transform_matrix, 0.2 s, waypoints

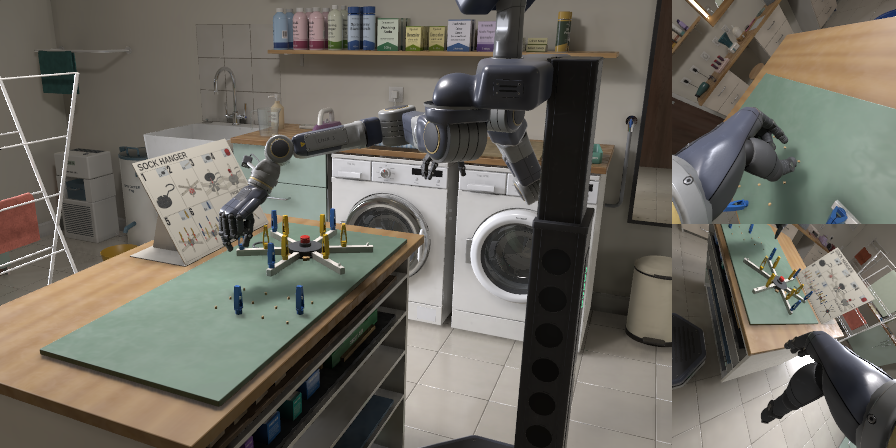R 270 -402 172, 0 0 -100, 70 71 0, 96, tips 15 -12 123, 21 106 124, 4 106 125, -13 107 122, -28 104 102. L 565 281 122, 0 0 -100, -43 -90 0, 13, tips 15 -27 125, 15 -67 126, 6 -42 73, -10 -40 65, -21 -39 59. Base. Camera -252 1441 603, 42 -86 -30, -90 -43 -1
right matrix: -0.709 0.705 0.003 0.270 0.705 0.709 0.003 -0.402 0.000 0.005 -1.000 0.172; gripper: 0.096; thumb: 0.015 -0.012 0.123; index: 0.021 0.106 0.124; middle: 0.004 0.106 0.125; ring: -0.013 0.107 0.122; little: -0.028 0.104 0.102
left matrix: 0.904 -0.428 0.003 0.565 -0.428 -0.904 -0.003 0.281 0.004 0.001 -1.000 0.122; gripper: 0.013; thumb: 0.015 -0.027 0.125; index: 0.015 -0.067 0.126; middle: 0.006 -0.042 0.073; ring: -0.010 -0.040 0.065; little: -0.021 -0.039 0.059
base: 0.000 0.000 0.000

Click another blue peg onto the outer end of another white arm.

right matrix: -0.709 0.705 0.003 0.270 0.705 0.709 0.002 -0.402 -0.001 0.004 -1.000 0.172
left matrix: 0.962 -0.274 -0.003 0.534 -0.274 -0.962 0.001 0.331 -0.003 0.000 -1.000 0.121; gripper: 0.012; middle: 0.006 -0.043 0.074; ring: -0.010 -0.040 0.066
